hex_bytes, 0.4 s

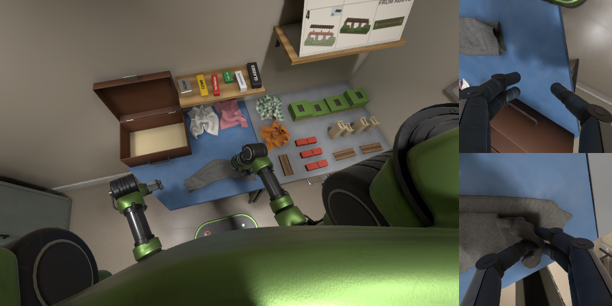R 76 899 305, 20 98 -3, 97 -21 -10, 0, tips 0 -6 142, 12 8 144, -12 8 145. L -342 852 205, 29 90 34, -83 41 -38, 42, tips 0 30 145, 12 -29 147, -12 -29 146. Base. Camera 939, 0 91 41, 100 0 0

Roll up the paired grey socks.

7FD7007984D8808805FFF8008008008008008008008008007FD800803800800800ABC800800800800800800800800800800800800
